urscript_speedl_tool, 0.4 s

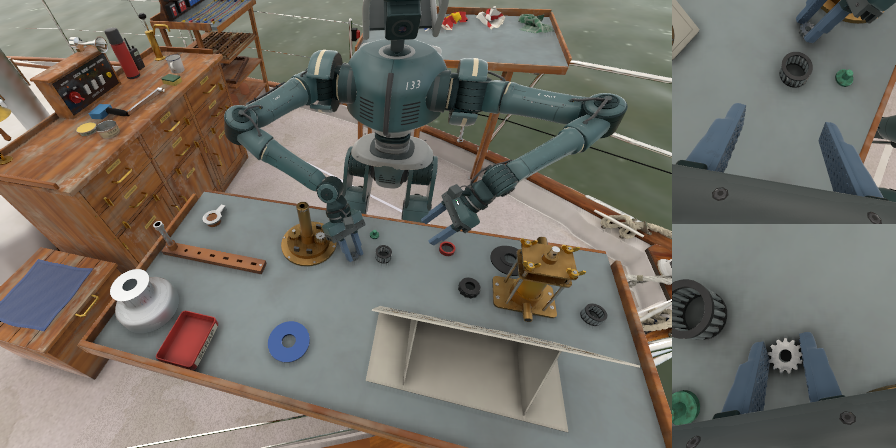R 11 817 606, 28 87 -41, -82 0 -57, 28. L 215 710 600, -66 75 -6, -8 0 100, 65. Base. Camera 1724, -4 75 66, 100 5 0

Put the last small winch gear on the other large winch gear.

speedl(in_tool([0.019, -0.007, -0.052, 0.01, 0.00, -0.02]), a=5) # right
rq_move(208) # right
speedl(in_tool([0.000, 0.000, 0.000, 0.00, 0.00, 0.00]), a=5) # left
rq_move(105) # left
set_base([0.000, 0.000, 0.000])
